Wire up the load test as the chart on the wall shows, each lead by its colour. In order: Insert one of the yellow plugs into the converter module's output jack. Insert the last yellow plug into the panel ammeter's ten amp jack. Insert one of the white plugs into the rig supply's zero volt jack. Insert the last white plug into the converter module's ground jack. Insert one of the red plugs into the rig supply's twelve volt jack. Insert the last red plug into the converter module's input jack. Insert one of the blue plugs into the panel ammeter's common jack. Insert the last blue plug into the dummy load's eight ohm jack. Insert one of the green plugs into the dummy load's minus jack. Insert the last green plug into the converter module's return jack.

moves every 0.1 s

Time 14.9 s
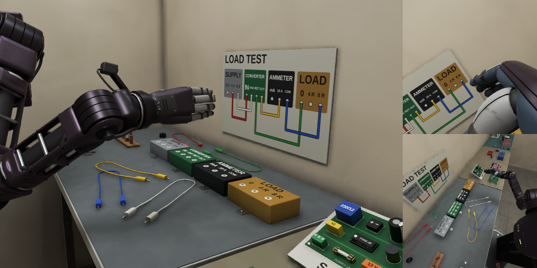C512 R494517417519515597597479484081t513490603i518589604m503590605r489590602l476588586e406551387

R500500501
R500497501
R500491501e501491500
R500482502e500482500
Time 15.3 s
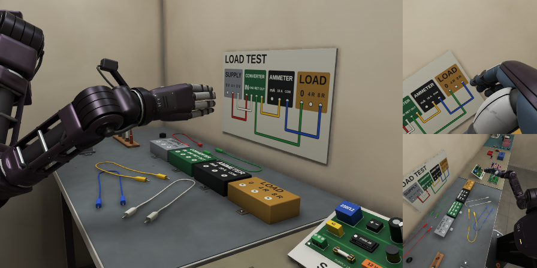C512 R494514417519514597597479484081t513490603i518589604m503590605r489590602l476588586e406550387

R499475502e500476500
R499472502e502475498
R500472501e502475498
R500476501e501477499
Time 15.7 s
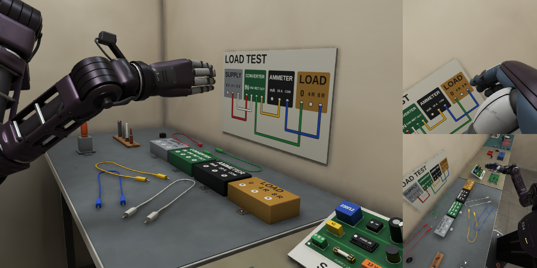C512 R494505417519514597597479484081t513490603i518589604m503590605r489590602l476588586e407540386

R500478501e500478500
R500479502e500479500
R500482502e499480502
R500490502e499486503
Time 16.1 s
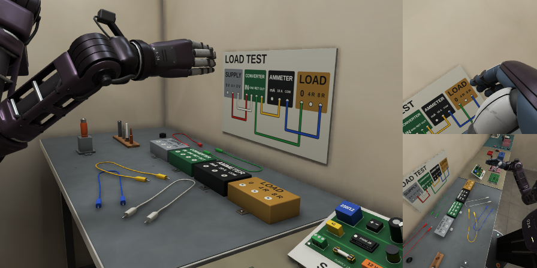C512 R494496417519515597597479484081t513490603i518589604m503590605r489590602l476588586e407531386

Re499493503
hold
hold
hold
Rm500498500
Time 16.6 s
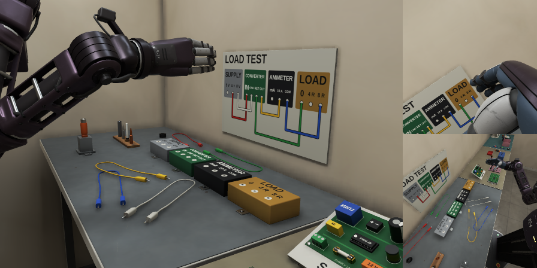C512 R494496417519514597597479484081t513490603i518589604m503590605r489590602l476588586e406530387

Ri498500500m500483498r500489501l500497502
Ri496500500m500460486r500467495l501480506
Ri496500500m501453466r501449473l505453495
Ri497500500m502467462r502457459l506449471
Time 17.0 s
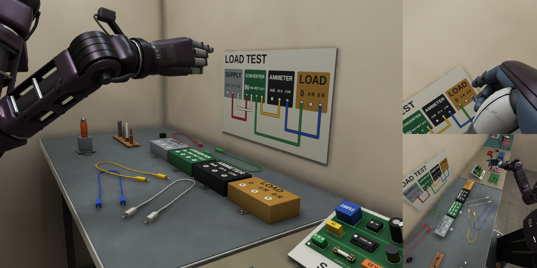C512 R494495417519514597597479484064t513490603i514589604m504543582r490545587l480552588e406529387

Rm502487472r502479460l504468461
Rm501497488r501495481l501491472
Rm500499496
Rt500502501i500498501r500500497l500501495
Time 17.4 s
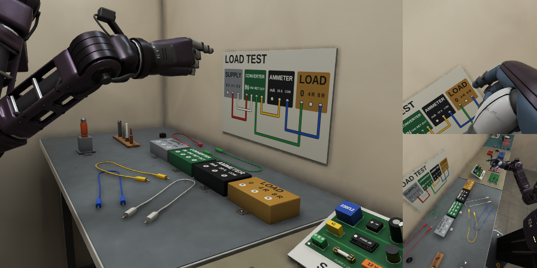C512 R494495417519514597597479484061t513489603i513589604m505537563r492533559l482532553e406529387

Rt500512501i500489501
R499501502
Rt500513500i500487500
Rt500510500i500488500
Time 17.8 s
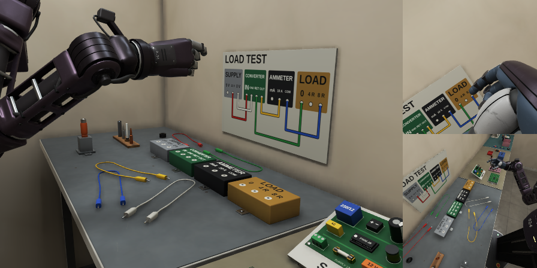C512 R494496417519514597597479484042t513502605i513576605m505536563r492534556l482533550e406530387

Rt500512500i500487500
Rt500513500i500487500
Rt500510500i500489500
Rt500509500i500495500
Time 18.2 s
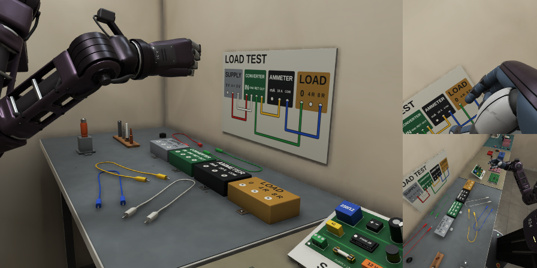C512 R494496417519514597597479484018t513517605i513559605m505536563r492534556l482533550e406530387

Rt500499500
R500499503t501516496i502481495m500500498r500500498l501500499
Rt500503499i500496499m501500500r500500499l501500500
Rt502521493i503482493m500500498r500500498l500500498
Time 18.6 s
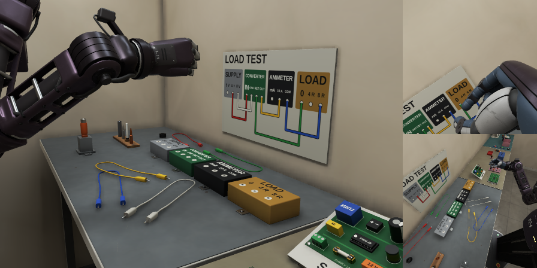C512 R494496418519514597597479484004t513526603i514549603m505536562r492534555l482533550e406530387

Rt499495501i498509502m500500501r500500501l500500501
Ri498509503
Rl500500501
R500501502
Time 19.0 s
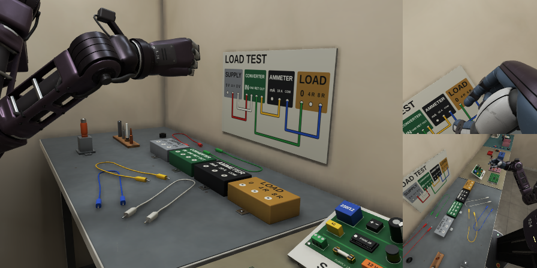C512 R494496418519514597597479484011t512522604i513556606m505536562r492534556l482533550e406530387

R500505505498500500500t500498501
R501513511494499501500
R502525518488499502500e499503503
R501538526482497502500e499505506
